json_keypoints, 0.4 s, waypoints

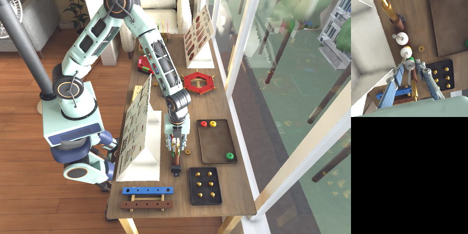R 370 -270 110, 0 1 -100, 93 -37 0, 42. Base. Camera 140 -758 921, 27 60 -75, 92 -39 2
{"arm": {"points": [369.7, -270.7, 230.4, 340.7, -258.5, 110.5, 398.5, -281.4, 110.3]}, "base": [0.0, 0.0, 0.000]}

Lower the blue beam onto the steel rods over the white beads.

{"arm": {"points": [366.2, -283.0, 360.5, 337.7, -269.1, 240.6, 394.1, -295.1, 240.3]}}
